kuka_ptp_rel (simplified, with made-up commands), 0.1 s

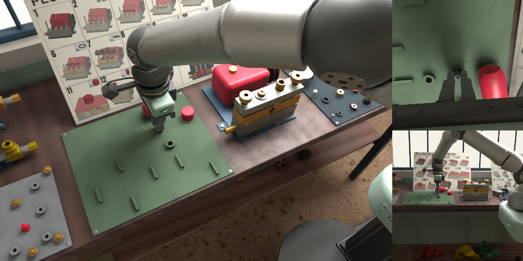R joints 24 55 -38 83 38 55 108, 452 -443 26, 0 -1 -100, 0 -100 1, 10. Torso joints 531. Camera 587 5 621, -28 -53 -80, -89 45 1

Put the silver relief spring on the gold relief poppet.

PTP_REL {A1 -0.15, A2 -0.53, A3 -0.28, A4 0.01, A5 -0.27, A6 0.52, A7 0.15}
GRIP(7.9)
